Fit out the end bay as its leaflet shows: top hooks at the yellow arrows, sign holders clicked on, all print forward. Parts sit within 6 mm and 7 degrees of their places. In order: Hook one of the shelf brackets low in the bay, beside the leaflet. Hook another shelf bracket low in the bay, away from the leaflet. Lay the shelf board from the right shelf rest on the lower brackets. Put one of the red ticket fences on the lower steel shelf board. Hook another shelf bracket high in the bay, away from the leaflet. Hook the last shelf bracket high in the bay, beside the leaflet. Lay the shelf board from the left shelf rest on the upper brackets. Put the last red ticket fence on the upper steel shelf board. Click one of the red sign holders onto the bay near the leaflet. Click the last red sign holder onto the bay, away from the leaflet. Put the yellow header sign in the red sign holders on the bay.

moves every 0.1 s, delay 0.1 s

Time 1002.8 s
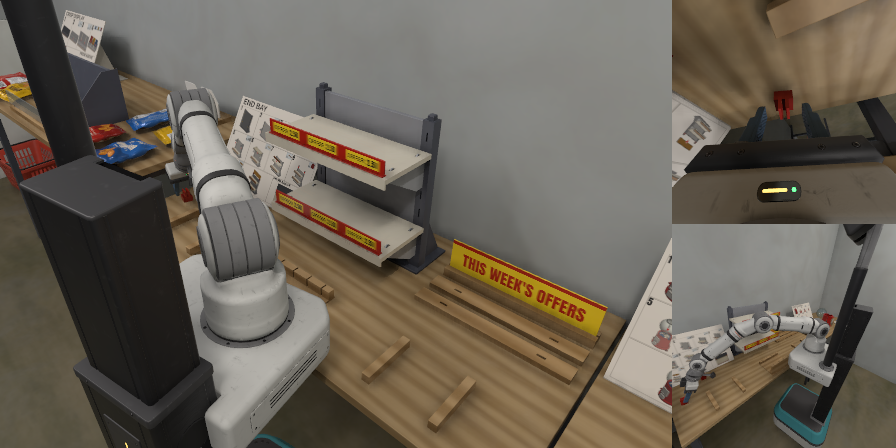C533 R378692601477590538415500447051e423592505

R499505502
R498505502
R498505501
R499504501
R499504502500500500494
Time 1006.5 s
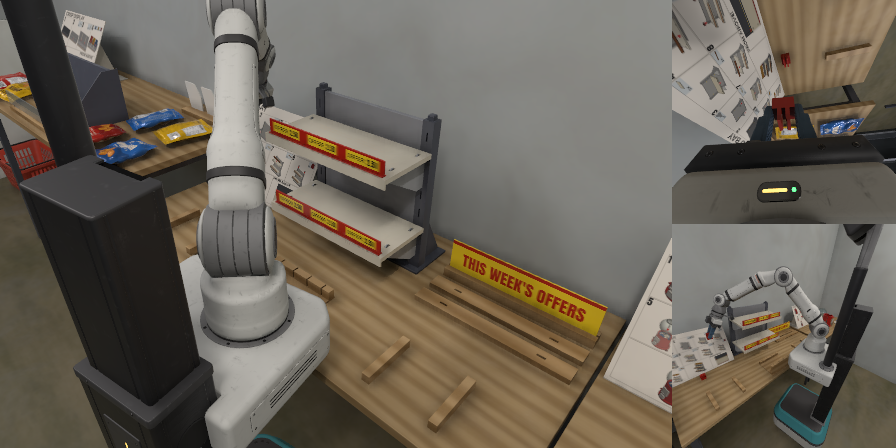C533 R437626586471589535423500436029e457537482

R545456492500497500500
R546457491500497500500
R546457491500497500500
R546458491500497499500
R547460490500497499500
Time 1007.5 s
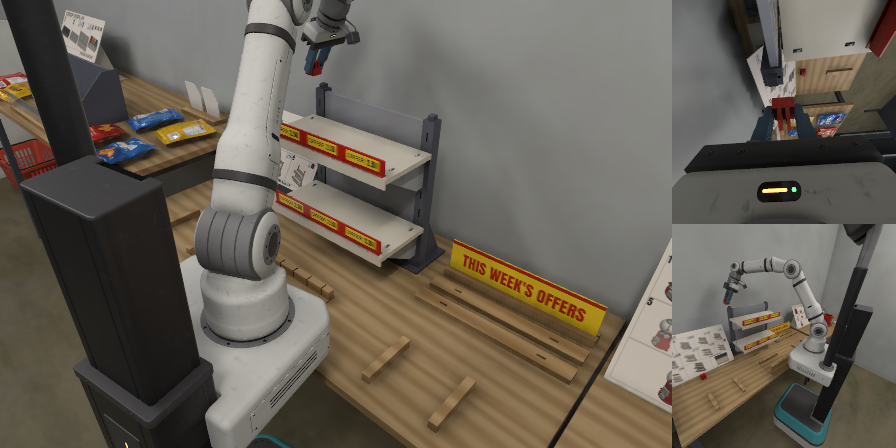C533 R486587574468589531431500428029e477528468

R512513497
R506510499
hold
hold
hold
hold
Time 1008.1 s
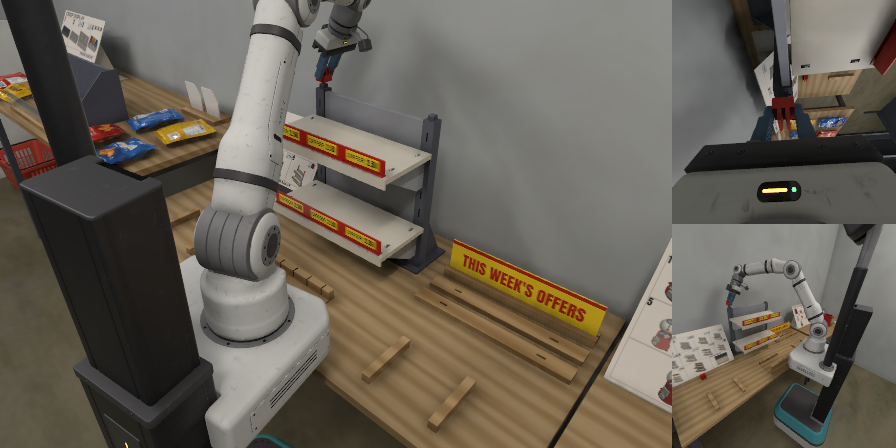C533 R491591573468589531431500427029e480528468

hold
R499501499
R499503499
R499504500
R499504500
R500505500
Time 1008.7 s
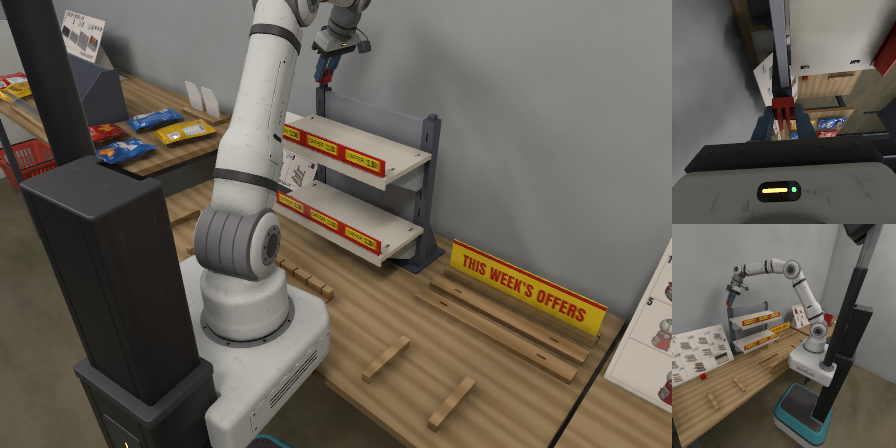C533 R491592573468589531431500427029e480528468

R500505500
R500505499
R499506499
R499506499499499500500
R499508499
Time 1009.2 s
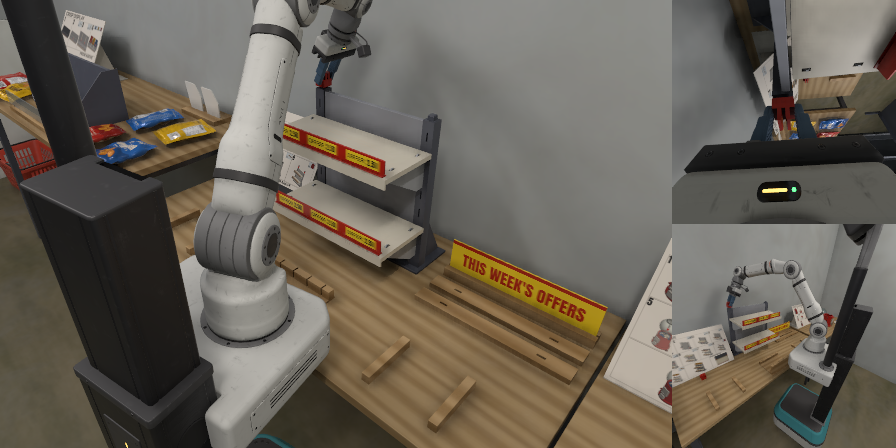C533 R491594573468589532431501427029e480528468

R499509499
R499511499
R499509499
hold
hold
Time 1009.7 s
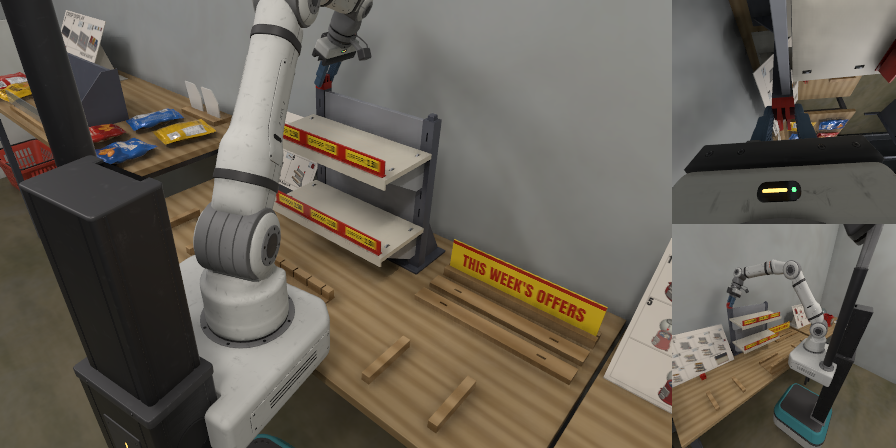C533 R491596573467589532432501427029e480528468

hold
R499504499
R500501499499500500515
R500500499
hold
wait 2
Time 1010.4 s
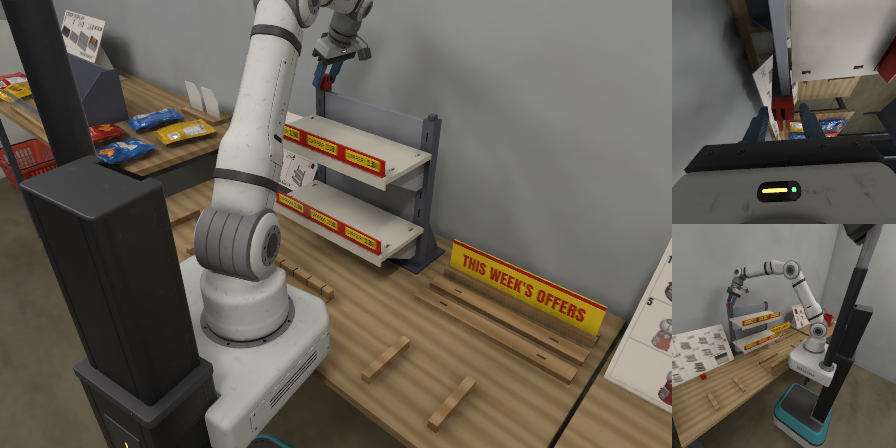C533 R491596573467589531432500427044e480529468

hold
R500486500500500500506
R499473501500499499500
R494471502500495496500
R487480506500490493500
R477498511499484490500
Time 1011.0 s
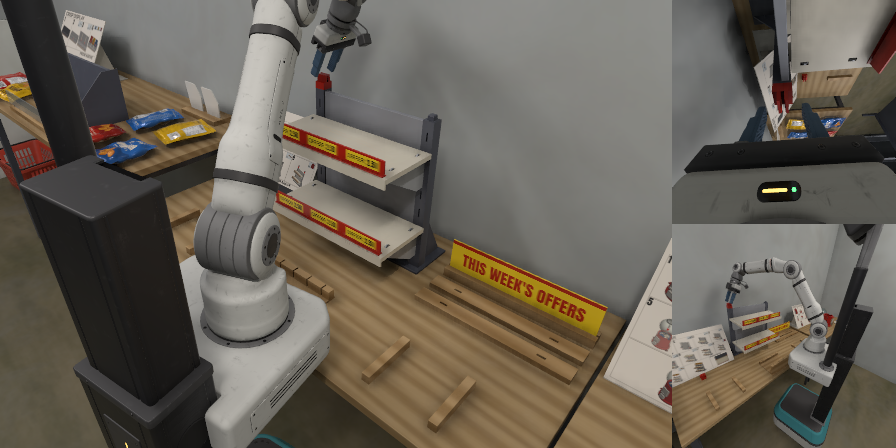C533 R490587573469590530434502425050e480528468

R468516514499479488500
R461530516499478487500
R458538515499479487500
R458544514500480489500
R460546513500480490500
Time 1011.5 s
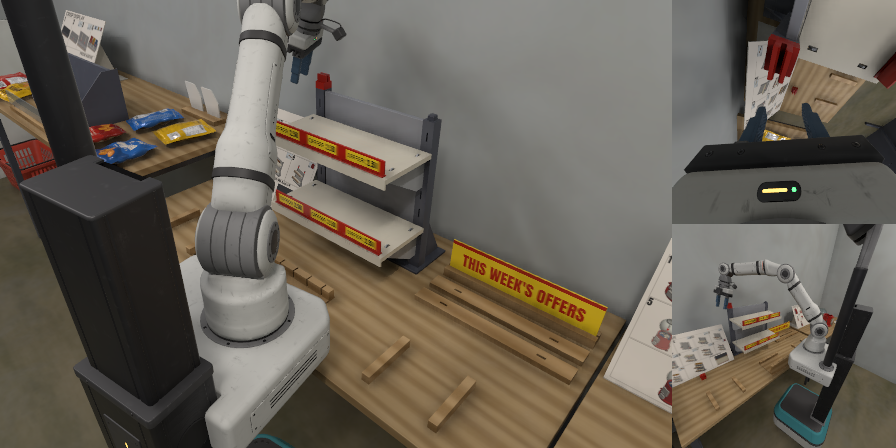C533 R473597581481596519466511407050e471534478

R463548511500481491500
R464549510500482491500
R465550510500482491500
R466551510500481491500
R467552509500481491500
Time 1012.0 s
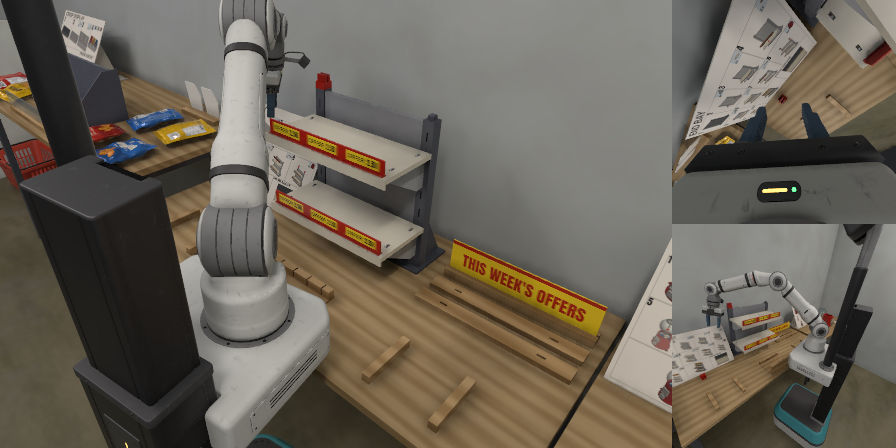C533 R452623588493599513503513401050e459545489

R467551509500482492500
R467551509500482492500
R467552509501482492500
R467552509501482492500
R468552508501481492500
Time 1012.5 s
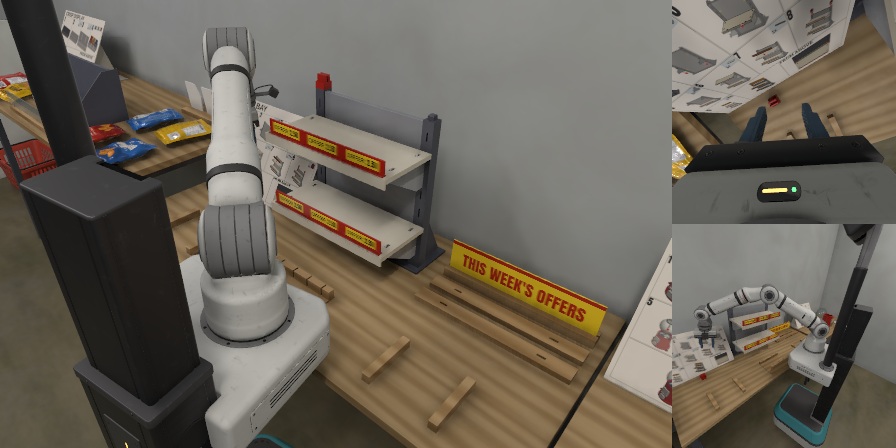C533 R434651593505599512539509408050e447562500

R469553508501481491500
R471552508502482491500
R478546507501485493500
R487538506501489496500
R495529506501494498500
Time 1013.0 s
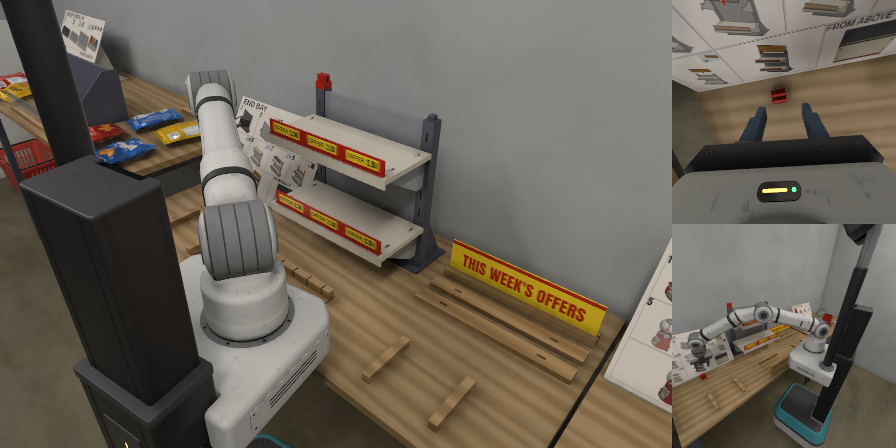C533 R419679598516597516568501426050e434585507

R499521504
R500511502
hold
hold
hold
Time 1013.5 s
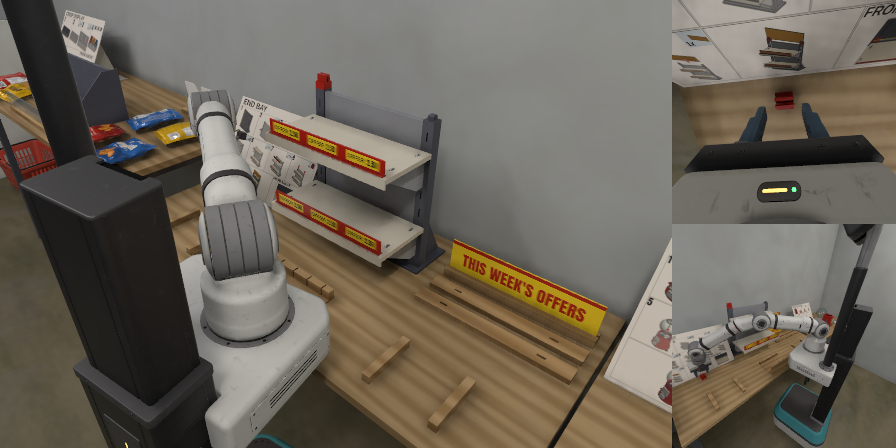C533 R418689600516597518572501430050e433594508

hold
R501501500500499500500
R501503500
R501505500500499500500
R501505501500499500500
R502504501500498500500
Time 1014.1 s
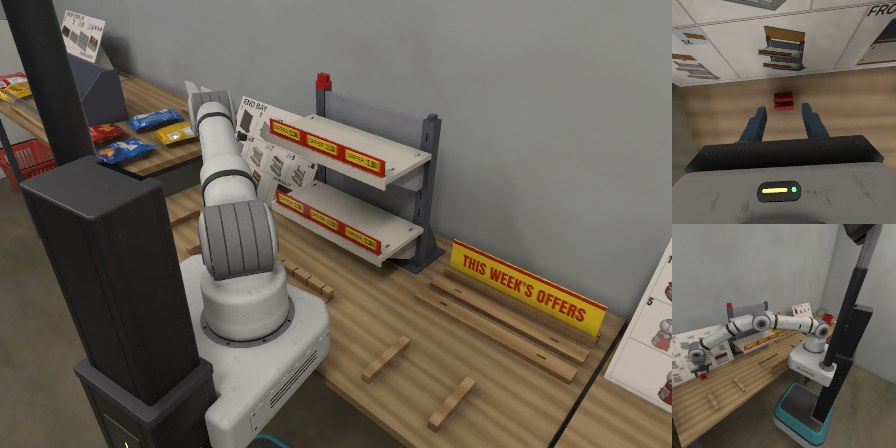C533 R418690600516597518573501431050e433594508

R502504501
R501505501500499500500
R501505501500499500500
R501505500
R501504501
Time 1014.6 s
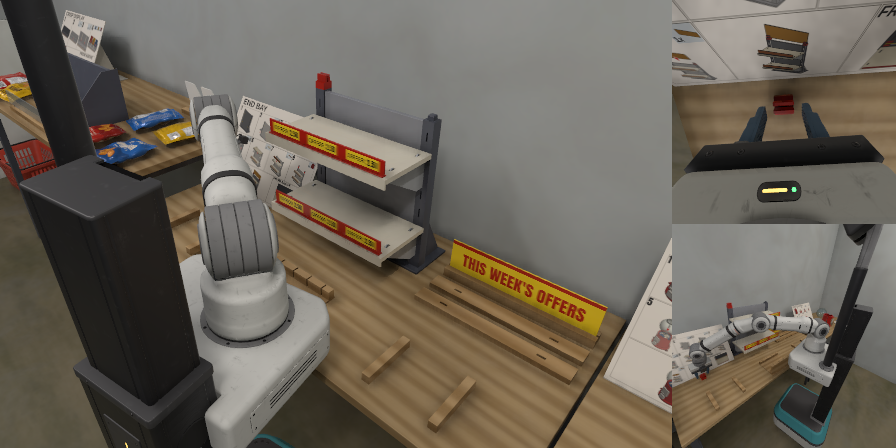C533 R419693600516597518574500433050e434597509

R501504501
R501504501
R501505501500500500494
R501505501
R501505500
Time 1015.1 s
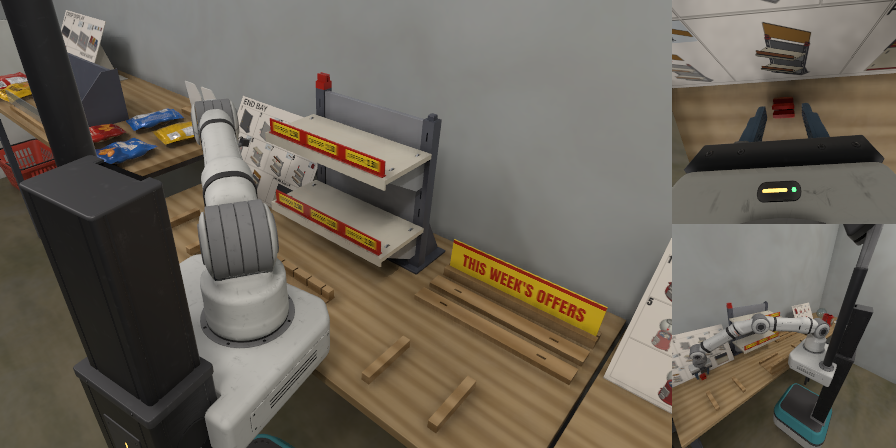C533 R419696601516597518574500433050e434599509

R500504501
R500504501
R501505501
R501504500
hold
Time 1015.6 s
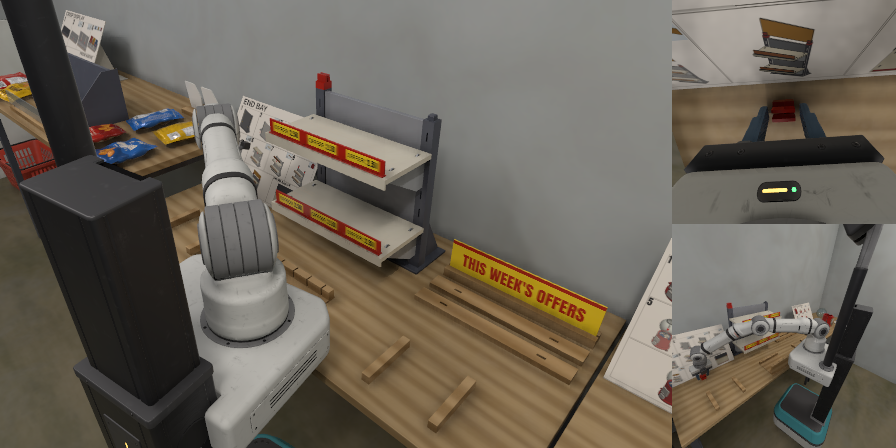C533 R420698601516597518574500433044e434602510

hold
R500500500500500500473
hold
hold
hold
hold
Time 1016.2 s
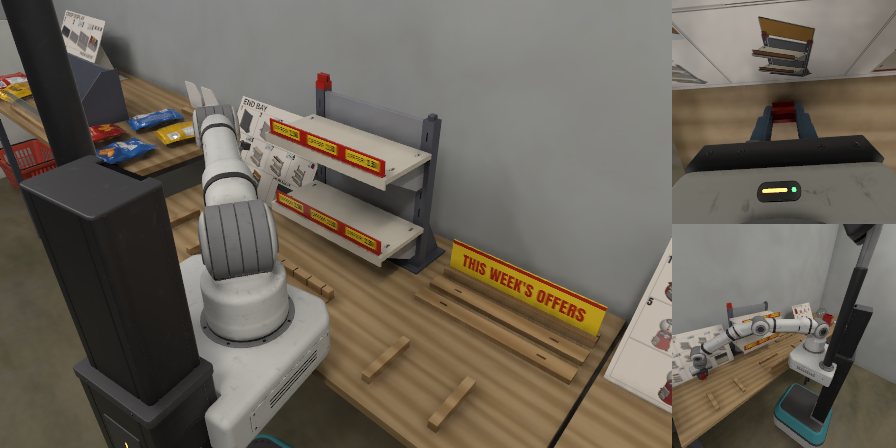C533 R420699601516597518574500433030e434602510

hold
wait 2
R499486497
R499472494
R503456490500499500500
R510449487
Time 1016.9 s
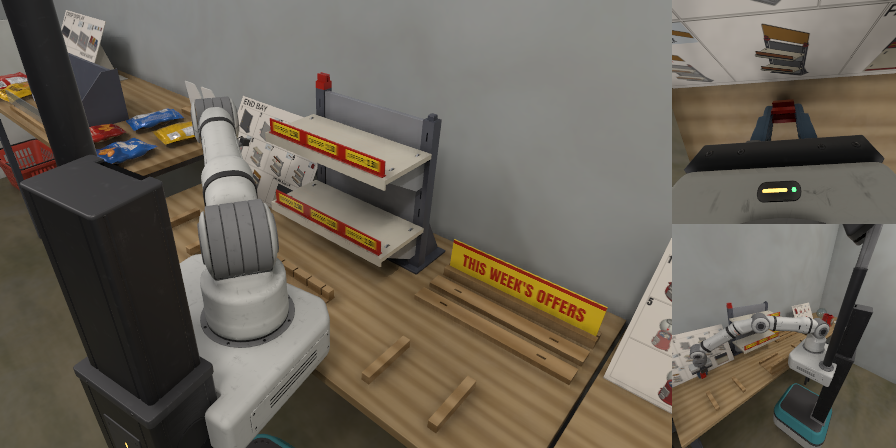C533 R419693600516597519574501433030e434596509

R516444485500499500500
R520443484
R524444483
R527446483499499500500
R530448483
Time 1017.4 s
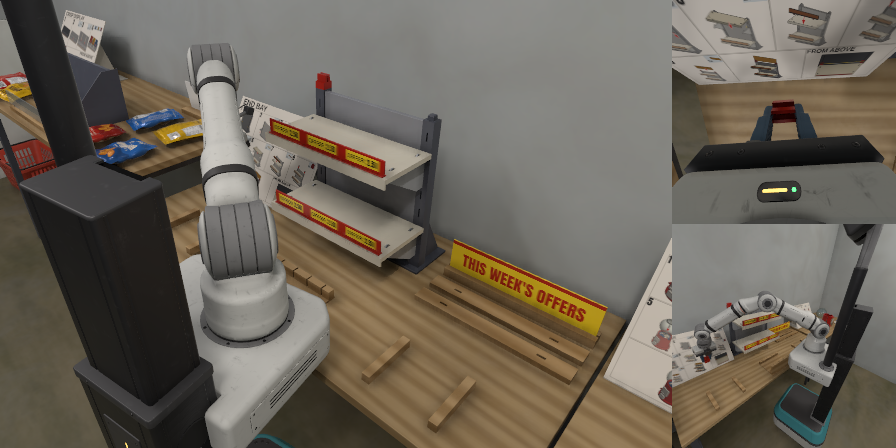C533 R428664592515597519575501434030e440565500

R531449482
R533450481
R534451480
R536453479
R537455477
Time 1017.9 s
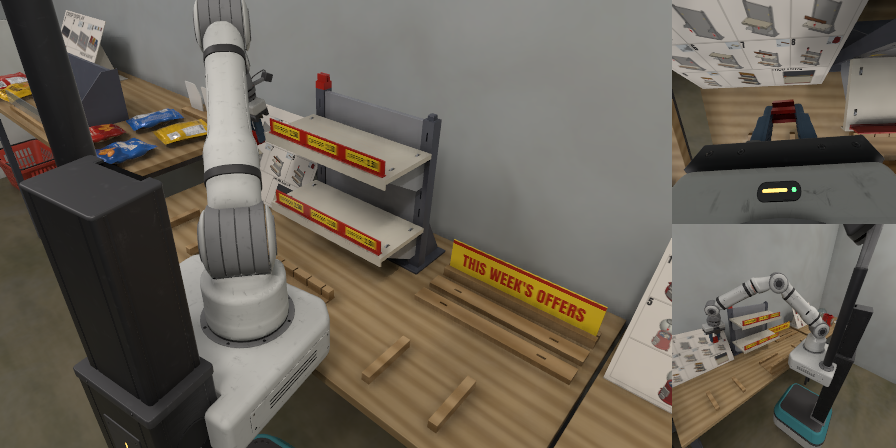C533 R445637582515597519576501435030e450543487

R538457476
R540459476
R541461474
R542463473
R544465473
